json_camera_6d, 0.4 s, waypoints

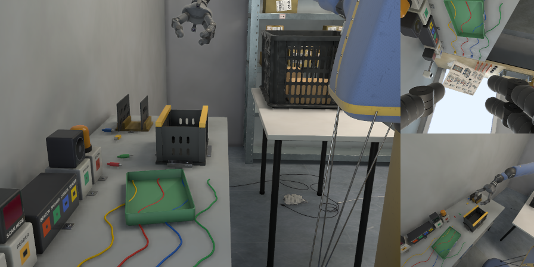R -27 -336 1341, -12 74 -66, 98 17 2, 52, tips 0 -39 176, 15 35 177, -15 35 177. Base. Camera 516, 0 -95 -30
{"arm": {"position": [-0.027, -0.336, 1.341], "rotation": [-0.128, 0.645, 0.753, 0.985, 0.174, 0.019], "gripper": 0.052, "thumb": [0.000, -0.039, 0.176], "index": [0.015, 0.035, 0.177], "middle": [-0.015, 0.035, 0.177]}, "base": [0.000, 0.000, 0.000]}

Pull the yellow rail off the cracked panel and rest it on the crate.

{"arm": {"position": [-0.020, -0.309, 1.358], "rotation": [0.497, 0.536, 0.682, 0.861, -0.211, -0.462], "gripper": 0.053, "thumb": [0.000, -0.039, 0.176], "index": [0.015, 0.037, 0.178], "middle": [-0.015, 0.037, 0.178]}, "base": [0.000, 0.000, 0.000]}
